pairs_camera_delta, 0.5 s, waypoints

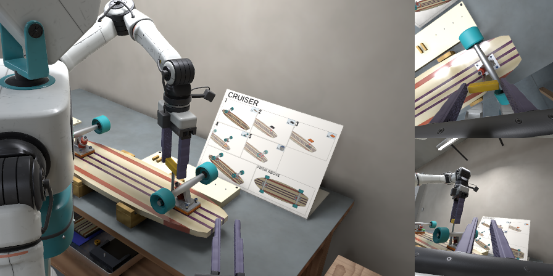R 43 190 885, 4 -75 66, 100 8 4, 30. L -89 73 1095, -8 89 44, 50 42 -75, 80. Base. Camera 748, 8 -89 -44

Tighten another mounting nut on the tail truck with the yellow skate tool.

R: position x=+0 y=+0 z=+1 rotation rx=+0.1 ry=+0.0 rz=+0.0 | L: position x=+0 y=+0 z=+1 rotation rx=-0.3 ry=+3.2 rz=+1.5 grip=-22 | base forward=+0 left=+0 turn_left=+0.0
